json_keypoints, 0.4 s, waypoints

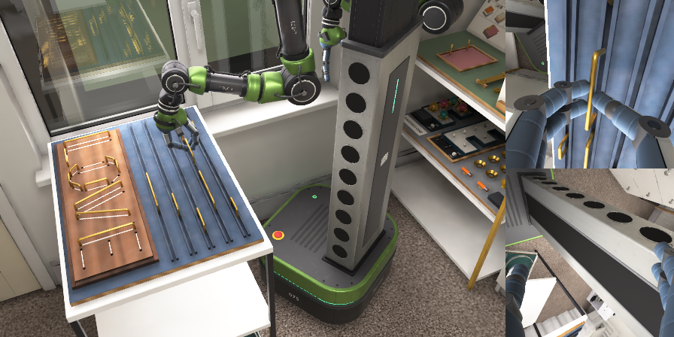R 66 -145 910, -65 27 -71, -76 -20 62, 126, tips 0 -75 146, 12 74 147, -12 74 147. L 271 411 855, -16 -27 -95, 48 82 -31, 1, tips 0 10 145, 12 -8 147, -12 -8 146. Base. Camera -614 1145 1754, 49 -56 -67, -78 -62 -5
{"right": {"points": [143.2, -177.7, 996.0, 121.3, -130.7, 865.4, 9.9, -159.4, 955.4], "thumb": [0.0, -74.9, 145.6], "index": [11.5, 73.6, 146.7], "middle": [-11.5, 73.6, 146.7]}, "left": {"points": [289.4, 443.6, 969.5, 275.9, 420.0, 852.2, 265.7, 402.7, 858.7], "thumb": [0.0, 10.1, 144.8], "index": [11.5, -8.0, 146.5], "middle": [-11.5, -8.2, 146.1]}, "base": [0.0, 0.0, 0.000]}

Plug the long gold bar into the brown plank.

{"right": {"points": [142.9, -178.0, 996.0, 121.1, -130.6, 865.5, 9.7, -160.1, 955.3]}, "left": {"points": [318.3, 490.4, 1002.9, 312.6, 463.2, 885.7, 308.5, 444.3, 892.1], "thumb": [0.0, 0.6, 140.9], "index": [11.5, -0.8, 143.4], "middle": [-11.5, -1.3, 143.3]}, "base": [0.0, -0.1, 0.000]}
